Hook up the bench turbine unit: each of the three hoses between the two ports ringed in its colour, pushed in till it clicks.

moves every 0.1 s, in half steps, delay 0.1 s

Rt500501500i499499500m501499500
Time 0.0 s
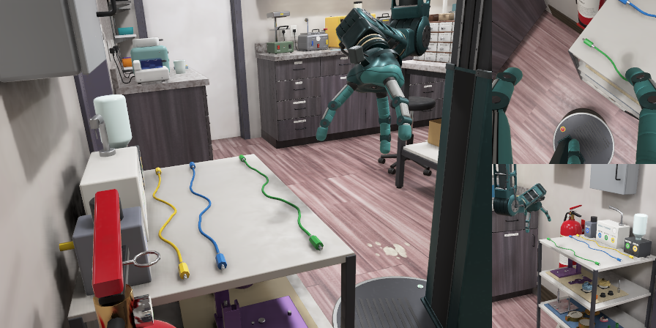C519 R550550420481589458460532586148t500416653i573542653m427542653e598513507

Rt500503500i494497501m506497501
Rt500522506i482489505m518489505
Rt500527507i482489505m518489505
Rt500527505i482489503m518489503
Rt500531501i481489502m519489502
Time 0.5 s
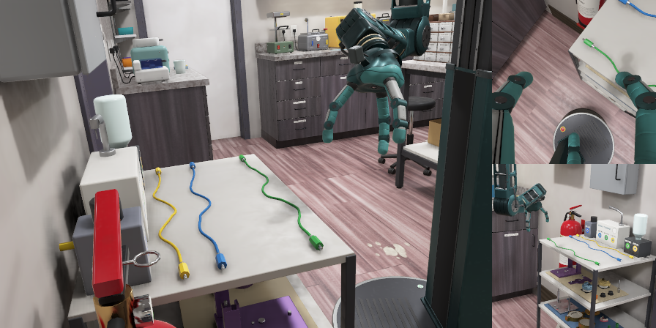C519 R550550420481589458460532586118t500434658i559534657m441534657e598513507

Rt500534495i481489500m519489500
Rt500534492i482489499m518489499
Rt500532488i487492498m513492498
Rt500530483i490494497m510494497
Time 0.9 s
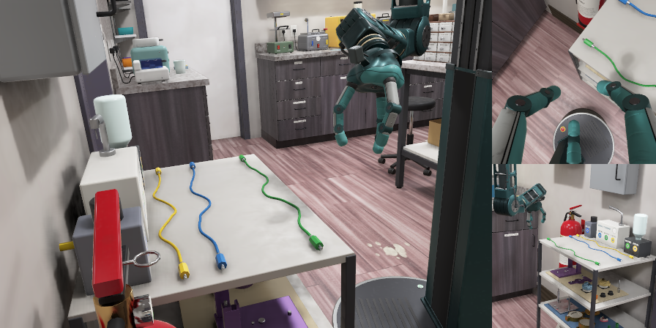C519 R550550420481589458460532586057t500475655i537521658m463521658e598513507

Rt500527481i493496497m507496497
Rt500524479i494497497m506497497
Rt500519481
Rt500516483i498499498m502499498
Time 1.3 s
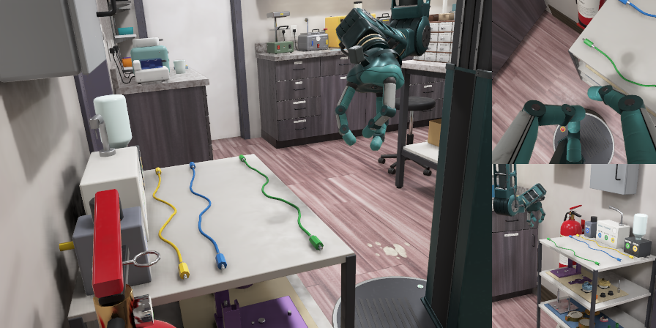C519 R550550420481589458460532586031t500511633i526515654m474515654e598513507

Rt500512481
R500498500t500507489e500508500
Rt500502494e498516498
Rt500499496e496524496
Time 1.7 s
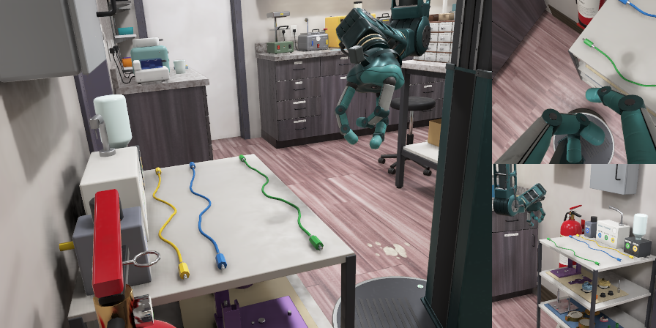C519 R550550420481589458460532586039t500529611i524514652m476514652e598513507

Re496528496
Rt500500496e494534494
Rt500500495e492538494
Re492540492
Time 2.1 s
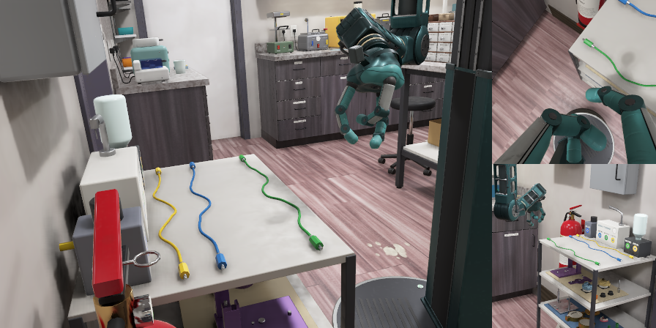C519 R550550420481589458460532586039t500528607i524514652m476514652e598519507

Rt500500498e490540490
Re488542490
Re488540488
Rt500500501e488536488
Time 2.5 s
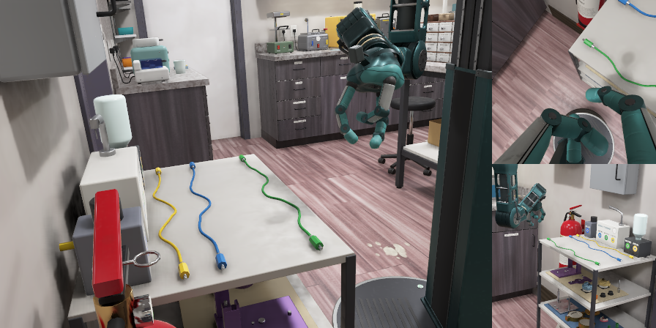C519 R550550420481589458460532586039t500528603i524514652m476514652e596528505

Re490532490
R500502500t500501502e490526492
Rt500501502e492520494
Rt500501502
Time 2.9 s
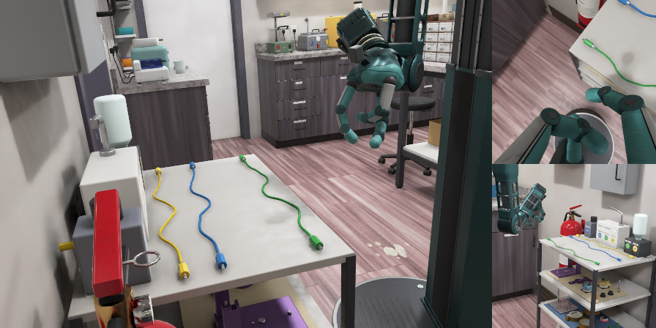C519 R550550420481589458460532586039t500529604i524514652m476514652e594534502

hold
hold
hold
hold
hold
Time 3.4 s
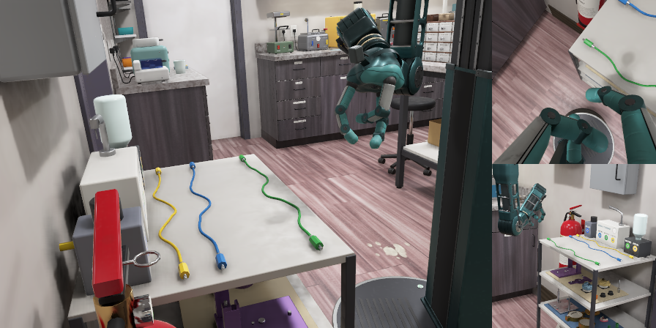C519 R550550420481589458460532586040t500530606i524514652m476514652e593536502

R480502513504500508500
R455504526507500518500
R430506541511498530500
R416510551515498539500
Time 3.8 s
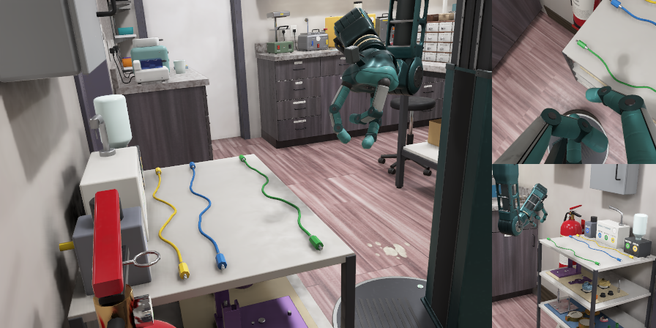C519 R545550423476588460458528587040t500530606i524514652m476514652e593536502

R408510559517498541500
R408508563519496541500
R414506567521494539500
R417504573523494539500
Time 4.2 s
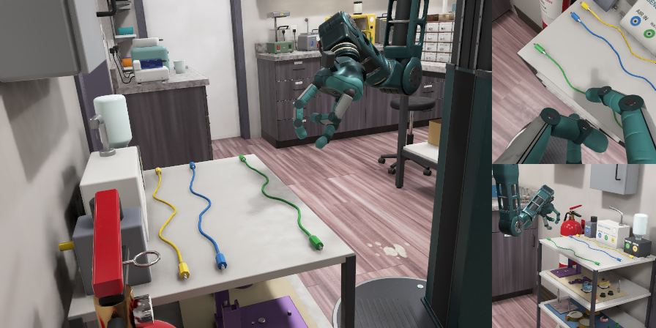C519 R526552434452582468451505587040t500530606i524514652m476514652e592536503

R421504577527494539500
R425502581529492537500
R431502586531488535500
R435502592533486533500
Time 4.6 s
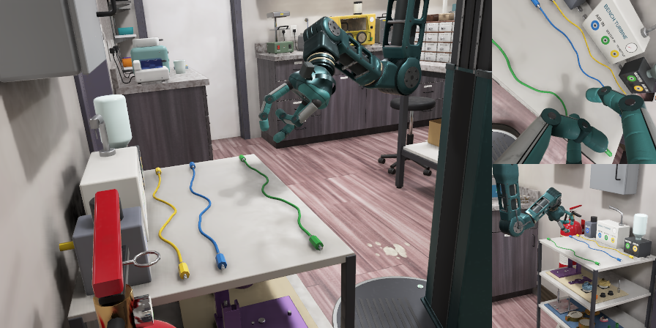C519 R509552451432571479449476583040t500530606i524514652m476514652e592536504

R442504596537486531500
R448504598539484527500
R458508603543480524500
R466510605543478522500
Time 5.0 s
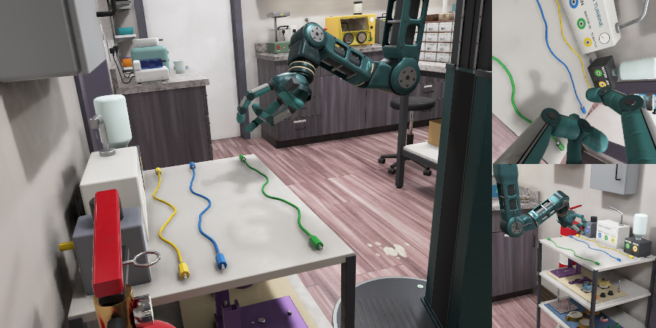C519 R496553471420558487449446567040t500530606i524514652m476514652e592536506

R478516609545476518500
R488518612546472512500
R502524610546470504500
R514528607544470500500
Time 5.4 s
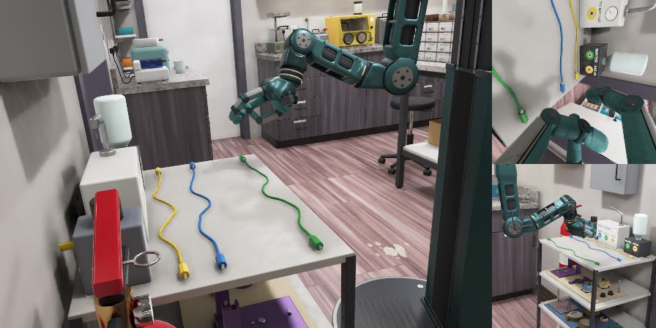C519 R490555494415551488448422536040t500530606i524514652m476514652e592536508

R526532603540468495500
R535534595536468491500
R533530575528474491500
R526522553520482493500
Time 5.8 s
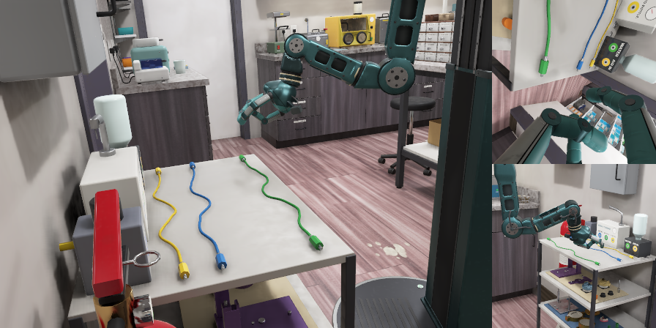C519 R495562516419557484442418500040t500530606i524514652m476514652e592536509

R515512527510490494500
hold
hold
R498498498502502500500
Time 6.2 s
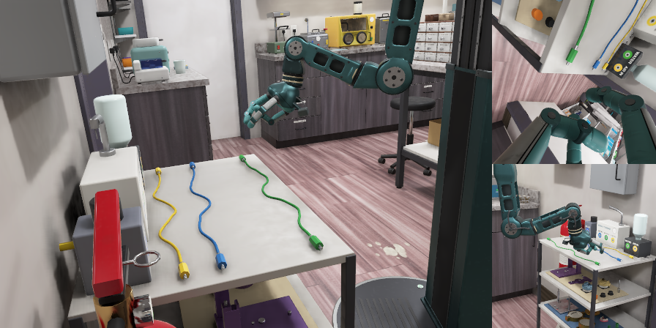C519 R499565523423562482440421487040t500530606i524514652m476514652e592536510

hold
hold
B500500501
B500500508
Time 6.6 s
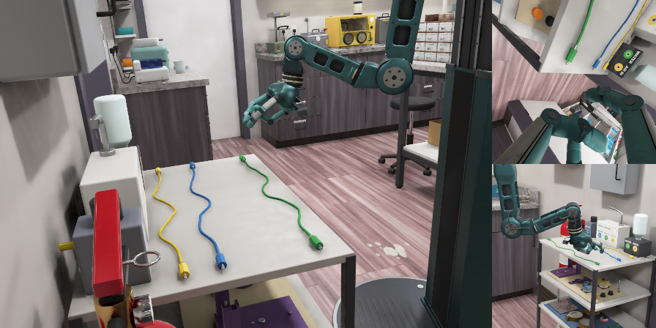C519 R499565523423562483440421487040t500530606i524514652m476514652e592536510

B500500522
B500500539
R500500498 B500500554
R500500496 B500500564
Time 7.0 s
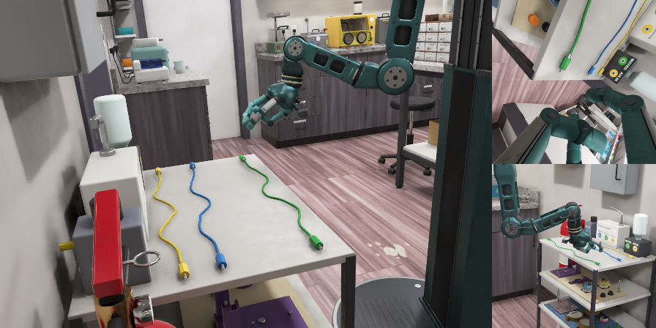C519 R498565516424562479441421484040t500530606i524514652m476514652e592536508

B500500571
B500500573
B500500571
B500500565
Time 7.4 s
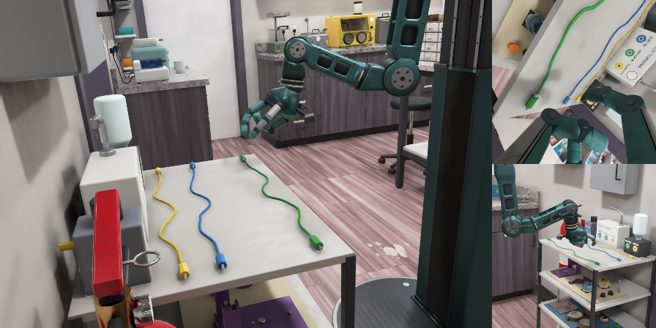C519 R499565492430562465445421472040t500530606i524514652m476514652e592536503

B500500557
B500500544
R500500502 B500500529
B501500514
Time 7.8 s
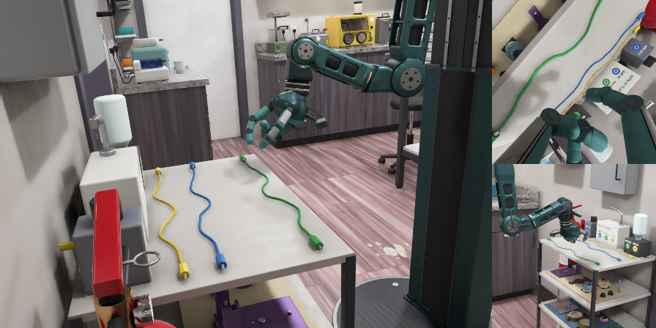C519 R503565471437562453450421463040t500530606i524514652m476514652e593536499

R500500504 B506500511
B518500521
R496502498 B532501539
B543502555
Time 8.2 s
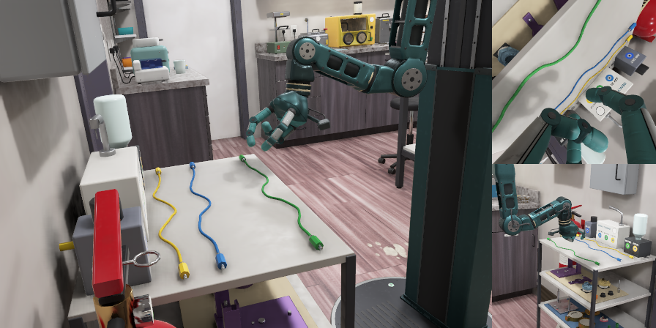C519 R503565466439561450453421461040t500530606i524514652m476514652e591536496

R490506492 B550503565
R496504494 B554503568
R502500498500498500500 B553503566
R504498500 B547503559
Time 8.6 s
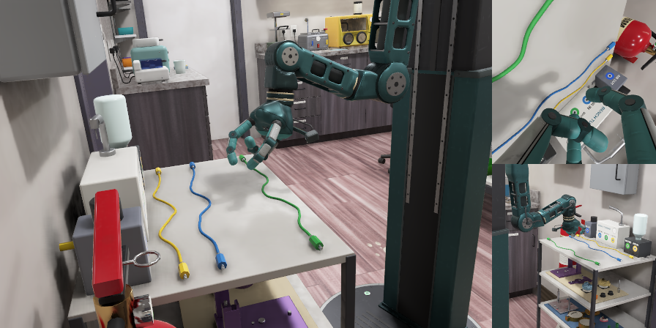C519 R493565435449562440460421453040t500530606i524514652m476514652e575536482

B537502548
B525501531
B512501514
R504496508
